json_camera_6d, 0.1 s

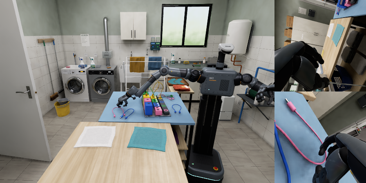R -160 157 1656, -12 84 53, -97 1 -25, 14, tips 18 25 108, 26 67 109, 6 44 75, -13 40 66. L 828 65 1041, -37 89 -26, 93 34 -16, 36, tips 17 -20 124, 26 -73 124, 6 -73 124, -15 -73 121. Base. Camera 736, 0 -94 -34
{"right": {"position": [-0.160, 0.157, 1.656], "rotation": [0.216, 0.545, -0.810, -0.968, 0.015, -0.249], "gripper": 0.014, "thumb": [0.018, 0.025, 0.108], "index": [0.026, 0.067, 0.109], "middle": [0.006, 0.044, 0.075], "ring": [-0.013, 0.040, 0.066]}, "left": {"position": [0.828, 0.065, 1.041], "rotation": [0.057, 0.297, 0.953, 0.928, 0.335, -0.160], "gripper": 0.036, "thumb": [0.017, -0.020, 0.124], "index": [0.026, -0.073, 0.124], "middle": [0.006, -0.073, 0.124], "ring": [-0.015, -0.073, 0.121]}, "base": [0.000, 0.000, 0.000]}

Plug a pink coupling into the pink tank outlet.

{"right": {"position": [-0.159, 0.175, 1.661], "rotation": [0.213, 0.538, -0.816, -0.969, 0.011, -0.246], "gripper": 0.014, "thumb": [0.018, 0.025, 0.108], "index": [0.026, 0.067, 0.109], "middle": [0.006, 0.044, 0.075], "ring": [-0.013, 0.040, 0.066]}, "left": {"position": [0.828, 0.065, 1.041], "rotation": [0.057, 0.298, 0.953, 0.928, 0.335, -0.160], "gripper": 0.036, "thumb": [0.017, -0.020, 0.124], "index": [0.026, -0.074, 0.124], "middle": [0.006, -0.073, 0.124], "ring": [-0.015, -0.073, 0.121]}, "base": [0.000, 0.000, 0.000]}
